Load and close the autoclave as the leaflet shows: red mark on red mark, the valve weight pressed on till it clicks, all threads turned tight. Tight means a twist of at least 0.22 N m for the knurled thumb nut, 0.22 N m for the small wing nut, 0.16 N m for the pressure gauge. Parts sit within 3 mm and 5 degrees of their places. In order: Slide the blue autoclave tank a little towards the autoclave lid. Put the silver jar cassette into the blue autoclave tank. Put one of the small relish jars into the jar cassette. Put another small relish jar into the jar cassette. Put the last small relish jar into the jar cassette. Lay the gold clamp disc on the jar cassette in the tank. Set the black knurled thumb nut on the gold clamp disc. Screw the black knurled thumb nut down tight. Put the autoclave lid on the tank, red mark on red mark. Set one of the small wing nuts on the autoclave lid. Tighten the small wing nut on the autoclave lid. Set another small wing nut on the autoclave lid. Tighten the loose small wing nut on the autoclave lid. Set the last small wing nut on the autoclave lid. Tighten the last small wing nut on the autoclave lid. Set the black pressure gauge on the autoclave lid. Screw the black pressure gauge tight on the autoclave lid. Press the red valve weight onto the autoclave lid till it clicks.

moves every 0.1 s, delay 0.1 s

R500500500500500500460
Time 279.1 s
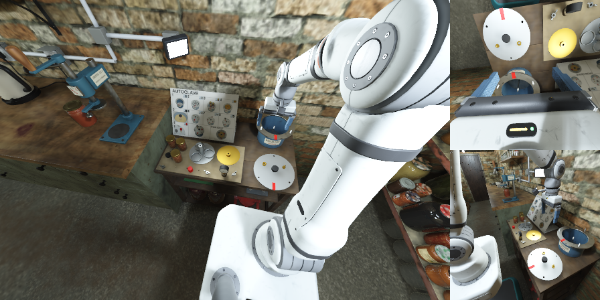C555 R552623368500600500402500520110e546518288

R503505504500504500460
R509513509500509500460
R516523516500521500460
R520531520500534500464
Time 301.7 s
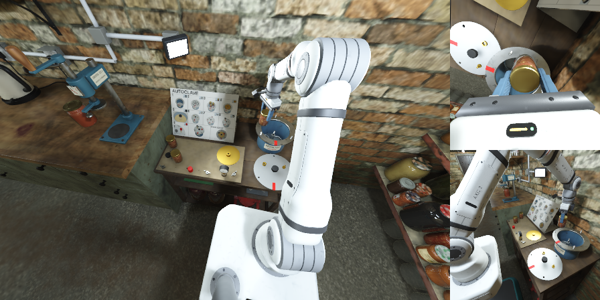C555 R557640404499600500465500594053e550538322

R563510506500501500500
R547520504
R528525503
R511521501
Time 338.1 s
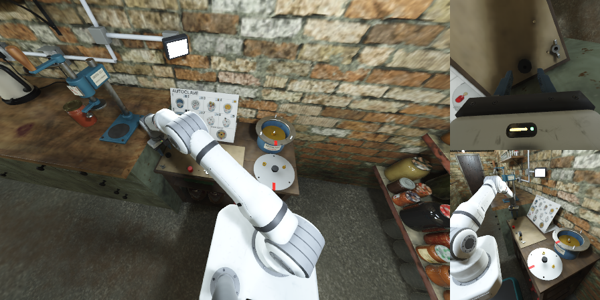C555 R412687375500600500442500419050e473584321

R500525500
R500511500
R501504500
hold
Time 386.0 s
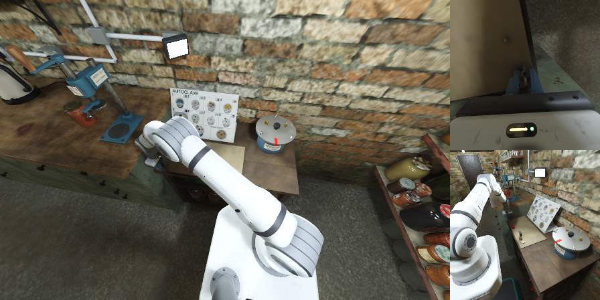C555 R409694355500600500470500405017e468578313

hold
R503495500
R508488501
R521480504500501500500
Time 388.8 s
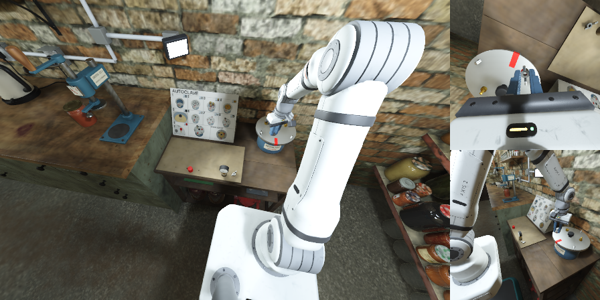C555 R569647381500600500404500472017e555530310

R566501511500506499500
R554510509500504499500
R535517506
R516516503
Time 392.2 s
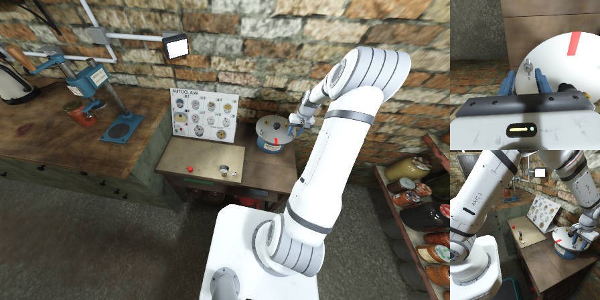C555 R596660390500600500401500510041e571543323

R518499493500498500500
R514500484500498500500
R508500478500498500500
R499499476500498500500
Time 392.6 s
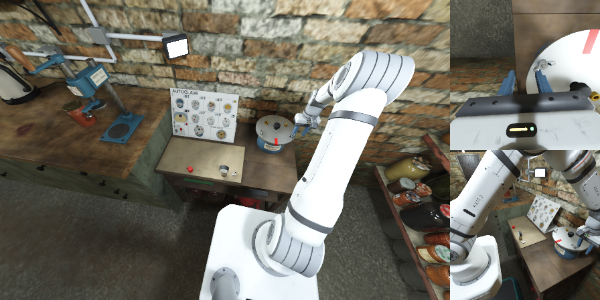C555 R602660388500600500400500508041e573543322

R492499478500497500500
R485500484
R481500494500498500500
R481500504499498500500
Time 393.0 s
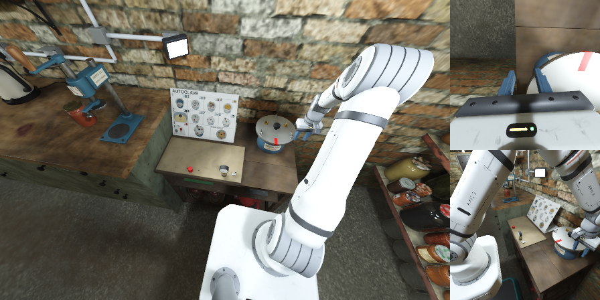C555 R599660380500600501400500505040e571538317

R483500513499497500500
R489500521
R497500525500498500500
R506500524501498500500
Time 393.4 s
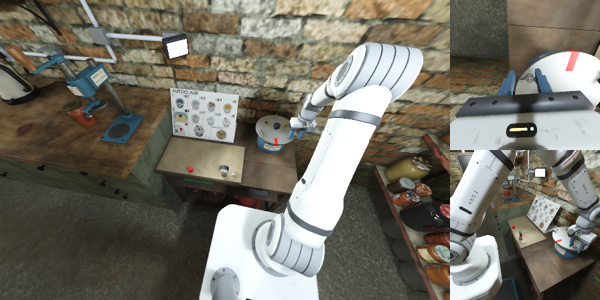C555 R594660385500600500400500502041e569541321

R513501519501498500500
R517501510500498500500
R519500501500498500500
R518500491500498500500
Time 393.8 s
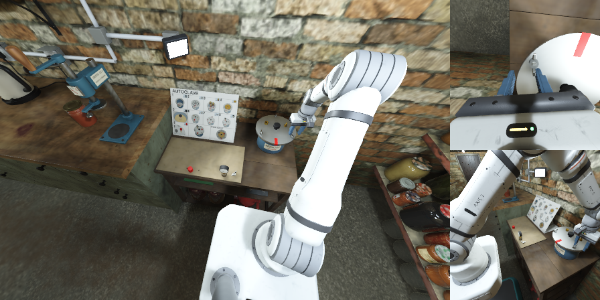C555 R598660391500600500400500499041e572544324

R514500481500498500500
R506500477500498500500
R498499476500498500500
R490499479500497500500
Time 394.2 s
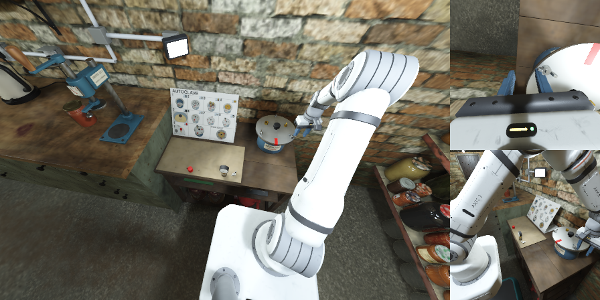C555 R603660385500600500400500496041e573541319

R484500486
R481500497500498500500
R480500507499498500500
R484500516500497500500
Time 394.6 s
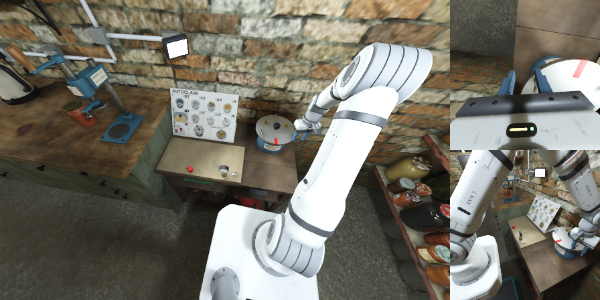C555 R597660381500600500400500493040e570539318

R490500523
R499500525500498500500
R507501524500498500500
R514501517500498500500
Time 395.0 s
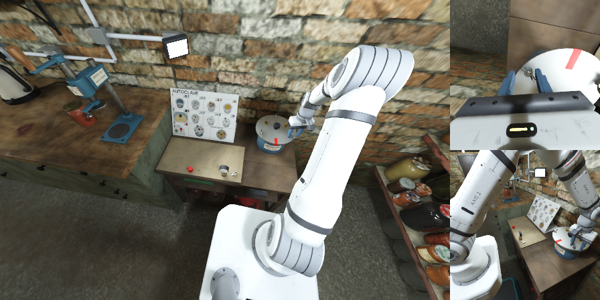C555 R594660389500600500400500490041e570543323

R518500507500498500500
R519499497501498500500
R517500487501498500500
R512500480500498500500
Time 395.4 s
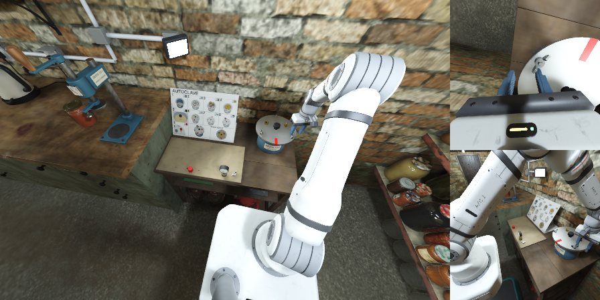C555 R601661391500600500401500487041e573544323

R505500476500498500500
R496500477500498500500
R488499481500498500500
R483500490499497500500
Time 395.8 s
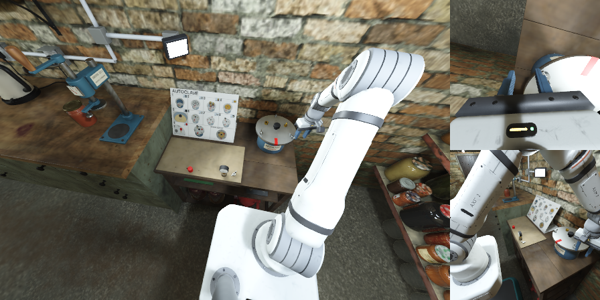C555 R602661382500600500401500485040e573540319

R481500500
R481500509500498500500
R484500518500498500500
R492500524500498500500
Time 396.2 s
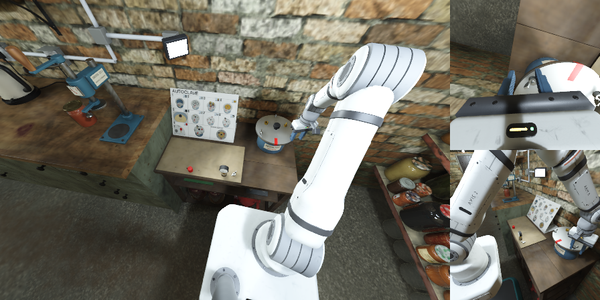C555 R595661383500600500402500482040e569540320

R500501526500498500500
R508500521500498500500
R515500513500498500500
R519500504500498500500
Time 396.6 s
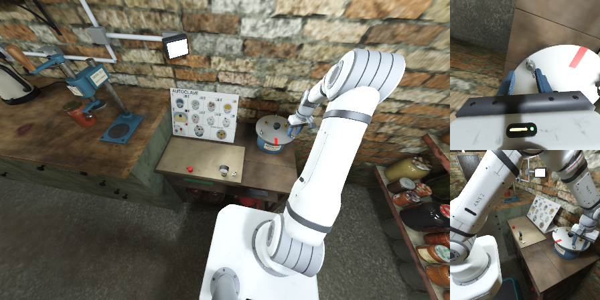C555 R595661392500600499402500479041e571545324

R520500495501498500500
R517500485501498500500
R510499478500498500500
R502500476500498500500
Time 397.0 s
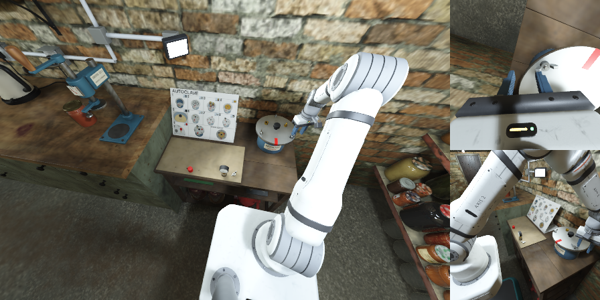C555 R602661390500600500403500477041e573545323

R495500477500497500500
R487500484
R482500493499498500500
R480500503499498500500
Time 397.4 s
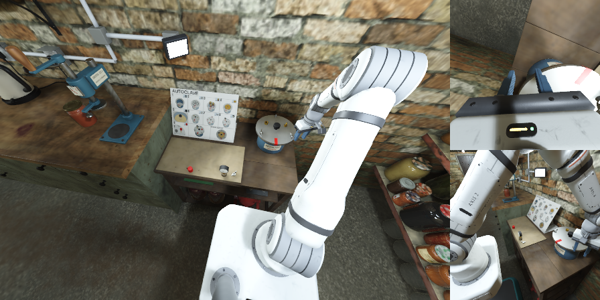C555 R601661382500600501403500474040e572540319

R481500512499497500500
R486500515
R492500510
hold
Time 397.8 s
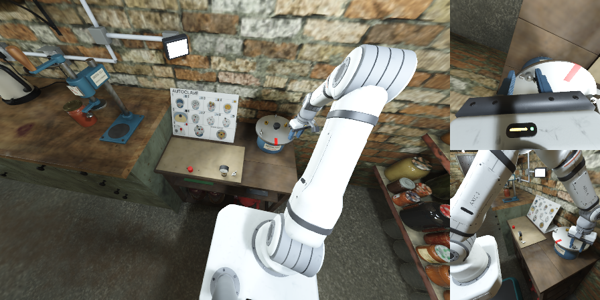C555 R594661385500600499404500471041e569541321

hold
hold
R498501500500512500460
R496501499500524500500
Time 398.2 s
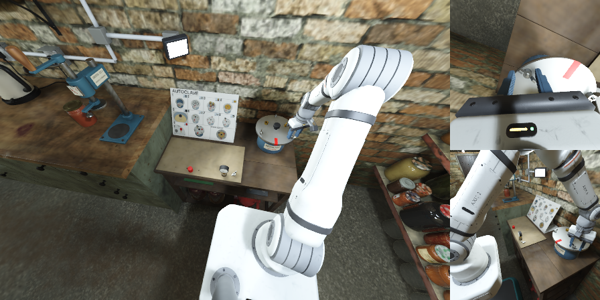C555 R593661386500600500404500472041e569541321

R496501499500531500500
R498500500501532500500
R500500500501532500500
R499500500500532500500
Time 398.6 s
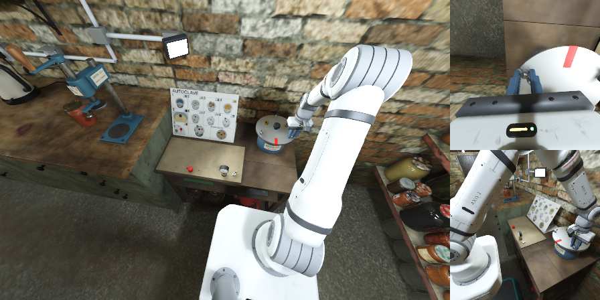C555 R592662385500600500401500513016e568541321

R499500500500532500500
R499500500500530500500
R499500500500520500500
R499500500500510501500
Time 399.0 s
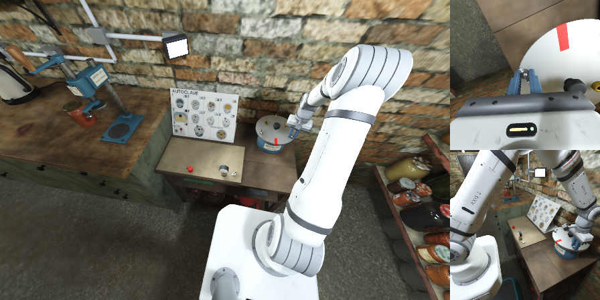C555 R592662385501600500412500548016e568541321

hold
hold
R499498500500502500518
R499496500
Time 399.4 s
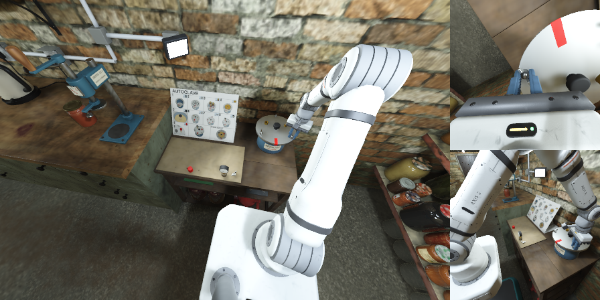C555 R592662385500600500416500554016e568541321

R500491500
R499487499
R493484496500502501500
R482484491500503500500
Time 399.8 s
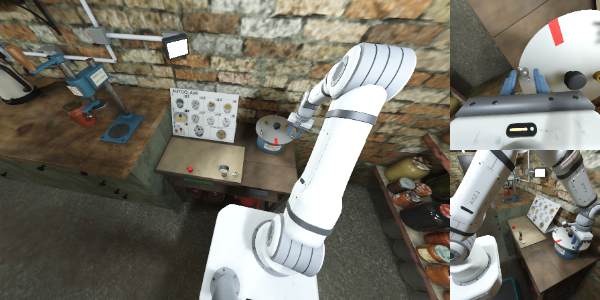C555 R592658385500600500417500555034e567538319

R464491482500506500500
R448500474500508500500
R438509468500511500500
R435513467500513500500
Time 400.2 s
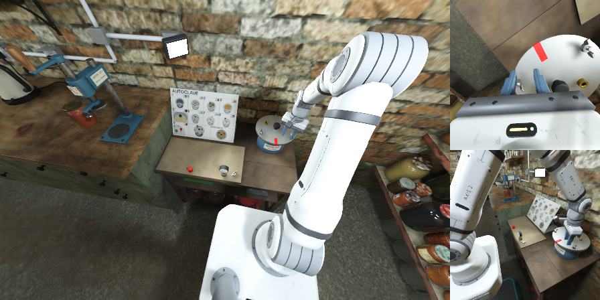C555 R579655379500600500421500561034e561533314

R435516467500514501500
R435518467500514501500
R435519467500515501500
R435521467499515500500
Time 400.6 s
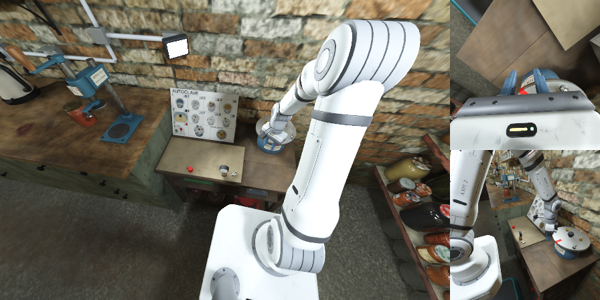C555 R550662364500600500435500576034e546528309

R436524467499514500500
R438527468500512501500
R442532471500510501500
R449536475500508501500
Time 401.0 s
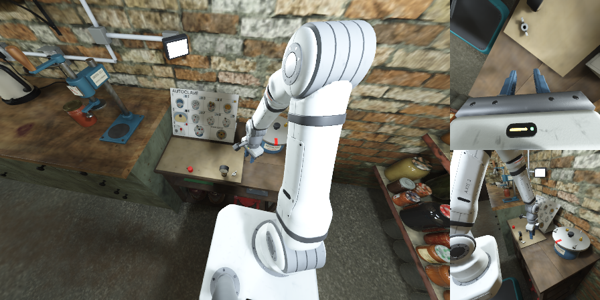C555 R526672351500600500451500587034e532531312

R464536482500505501500
R480529490
R493517496
hold
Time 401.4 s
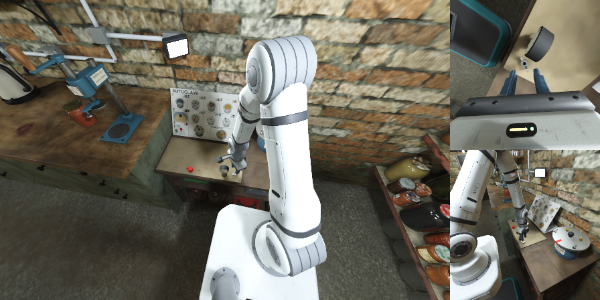C555 R513685344500600500456500590034e522538319

R499501500500500500500
R500500500
hold
hold
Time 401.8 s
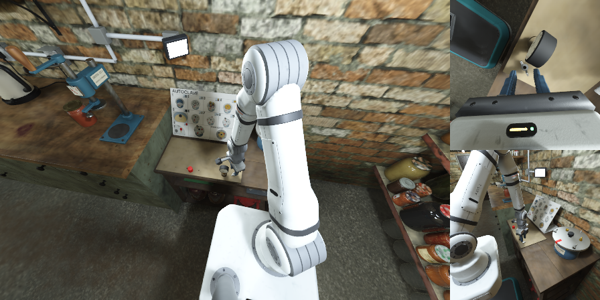C555 R513685344500600500456500590034e522538319

R500510500500502500500
R500519500500503500500
R500523499
R500518500500501500500
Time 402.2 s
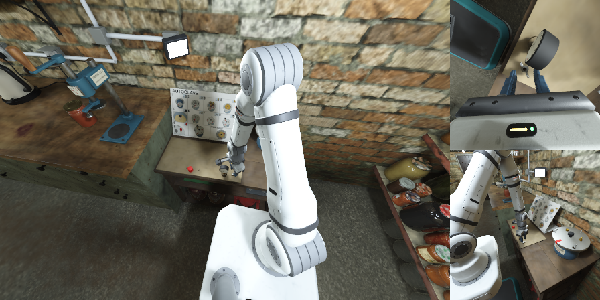C555 R513690344500600500458500591034e521543323

R500511499
hold
hold
hold
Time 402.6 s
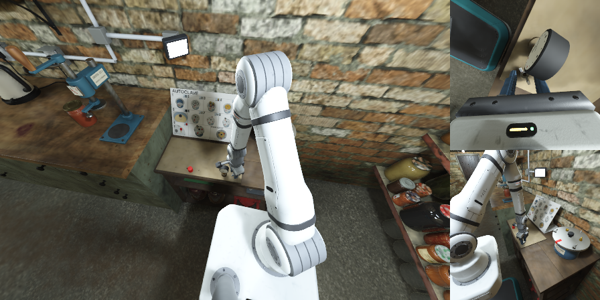C555 R513694344500600500459500591034e520545326

R500500500500500500466
hold
hold
hold
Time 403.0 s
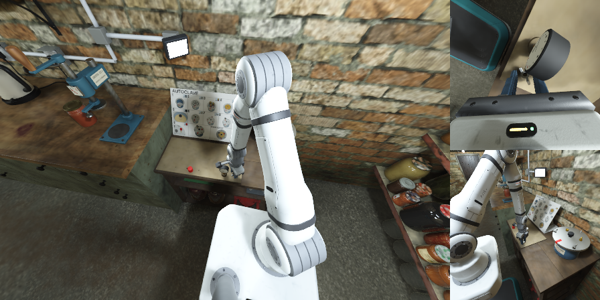C555 R513694344500600500459500591021e520545326

hold
hold
R500494501
R500485501
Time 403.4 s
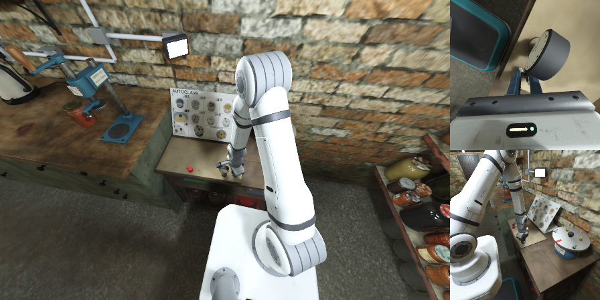C555 R513694344500600500459500591016e520545325

R502469503500497500500
R506454506500493500500
R512443514500488500500
R518441523500485500500
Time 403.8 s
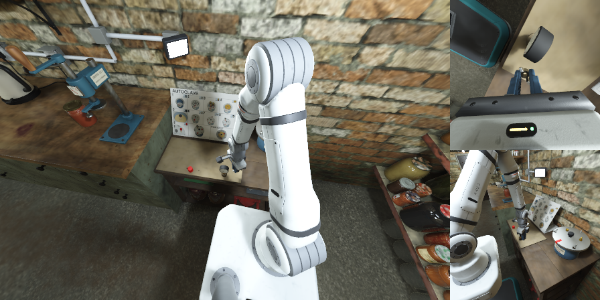C555 R515677347500600500451500587016e526533314

R525446533499482500500
R532453541499480500500
R537462546500478500500
R539469550500477500500
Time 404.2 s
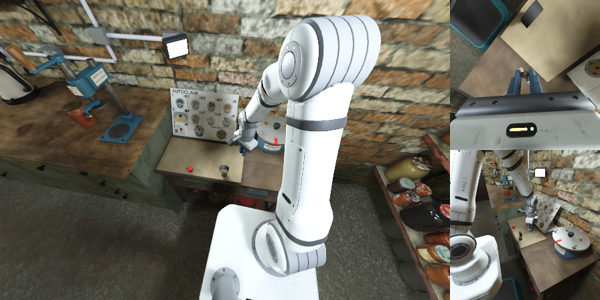C555 R527658362499600500430500571016e536527306

R541476552500476499500
R542481554500476499500
R543485554501476499500
R543488554501476500500
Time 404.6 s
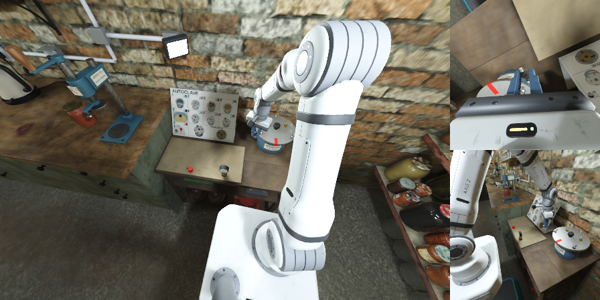C555 R543649383500600499410500544016e544531313

R544490555501477500500
R544491556500478500500
R544493556500479500500
R543496555501481500500
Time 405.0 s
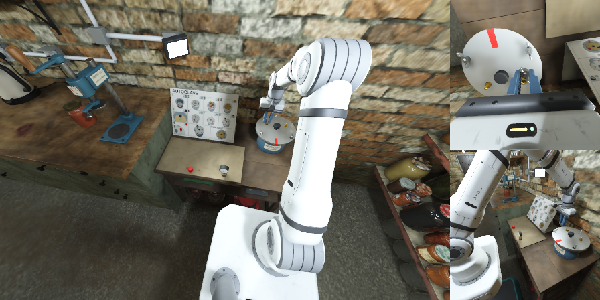C555 R560645406499600499401500515016e552542326

R542501553501484499500
R540508551501487499500
R532515541501491499500
R520520526501496500500
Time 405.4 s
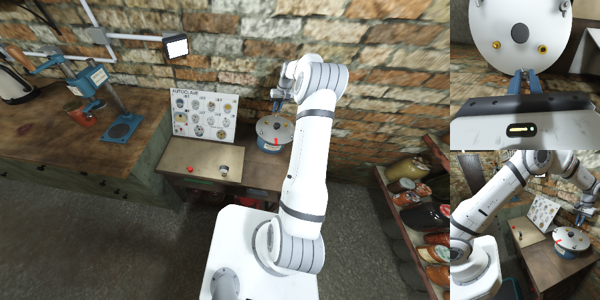C555 R576648425500600499400500496016e560559339

R509517512
hold
R500502501
hold
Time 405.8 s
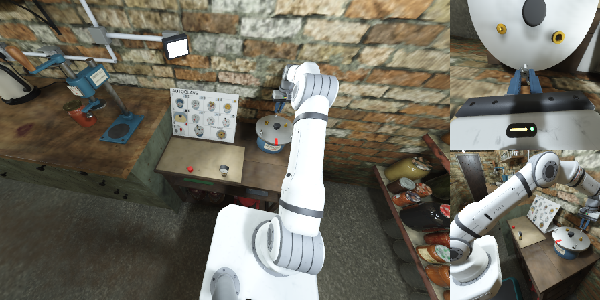C555 R578653428500600500400500496016e562564342

hold
hold
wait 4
R499505499
R499510499
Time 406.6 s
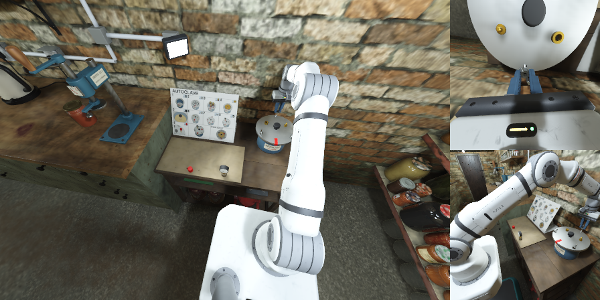C555 R578653428500600500400500496016e561564342

R499514499
R500512499
R500511499
R499512499500501500500
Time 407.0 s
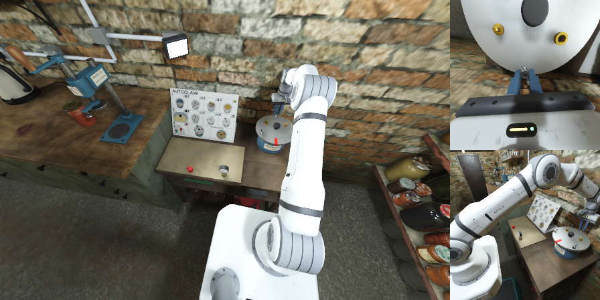C555 R578657428500600500400500496016e561565343

R499508499499509500500
R498503499500519500500
R498503499500525501500
R498503499500524501500
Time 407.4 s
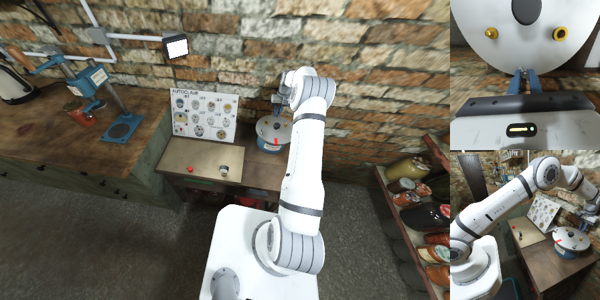C555 R578659429500600501401500516016e562566344

R498503499499516501500
hold
hold
hold
